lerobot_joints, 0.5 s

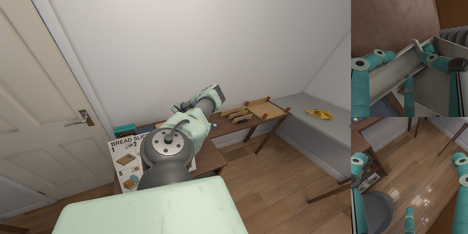R joints 92 48 -73 140 -131 79 -41, 434 -61 410, 48 56 -67, 54 -80 -28, 142, tips 0 -82 147, 71 41 147, -71 41 147. L joints 84 47 135 83 -74 -100 15, 200 541 71, 18 -57 -80, 28 -75 60, 50, tips 0 30 146, 30 -19 146, -29 -18 146. Torso joints 505. Base. Head 80 40. Camera 40 86 709, 13 75 -65, 98 -17 0
{"right_j1.pos": 92.3, "right_j2.pos": 47.9, "right_j3.pos": -72.6, "right_j4.pos": 140.3, "right_j5.pos": -131.4, "right_j6.pos": 78.9, "right_j7.pos": -41.3, "right_grip.pos": 100, "right_thumb_x.pos": 0.0, "right_thumb_y.pos": -81.8, "right_thumb_z.pos": 146.7, "right_index_x.pos": 70.7, "right_index_y.pos": 40.8, "right_index_z.pos": 146.7, "right_middle_x.pos": -70.7, "right_middle_y.pos": 40.8, "right_middle_z.pos": 146.7, "left_j1.pos": 84.2, "left_j2.pos": 46.9, "left_j3.pos": 135.2, "left_j4.pos": 83.2, "left_j5.pos": -73.8, "left_j6.pos": -100.3, "left_j7.pos": 15.0, "left_grip.pos": 35, "left_thumb_x.pos": 0.0, "left_thumb_y.pos": 29.6, "left_thumb_z.pos": 145.8, "left_index_x.pos": 29.8, "left_index_y.pos": -18.5, "left_index_z.pos": 145.9, "left_middle_x.pos": -29.3, "left_middle_y.pos": -18.0, "left_middle_z.pos": 145.9, "t1.pos": 504.7, "forward.pos": 0.0, "left.pos": 0.0, "turn_left.pos": 0.0, "pan.pos": 79.9, "tilt.pos": 40.2}

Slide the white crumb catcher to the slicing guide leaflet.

{"right_j1.pos": 92.3, "right_j2.pos": 47.9, "right_j3.pos": -72.6, "right_j4.pos": 140.3, "right_j5.pos": -131.4, "right_j6.pos": 78.9, "right_j7.pos": -41.3, "right_grip.pos": 100, "right_thumb_x.pos": 0.0, "right_thumb_y.pos": -81.8, "right_thumb_z.pos": 146.7, "right_index_x.pos": 70.7, "right_index_y.pos": 40.8, "right_index_z.pos": 146.8, "right_middle_x.pos": -70.7, "right_middle_y.pos": 40.8, "right_middle_z.pos": 146.8, "left_j1.pos": 82.1, "left_j2.pos": 49.0, "left_j3.pos": 136.8, "left_j4.pos": 78.0, "left_j5.pos": -74.7, "left_j6.pos": -101.1, "left_j7.pos": 17.9, "left_grip.pos": 25, "left_thumb_x.pos": 0.0, "left_thumb_y.pos": 11.4, "left_thumb_z.pos": 138.7, "left_index_x.pos": 1.3, "left_index_y.pos": -5.5, "left_index_z.pos": 132.9, "left_middle_x.pos": -0.4, "left_middle_y.pos": -5.9, "left_middle_z.pos": 133.1, "t1.pos": 504.7, "forward.pos": 0.0, "left.pos": 0.0, "turn_left.pos": 0.0, "pan.pos": 79.9, "tilt.pos": 40.2}
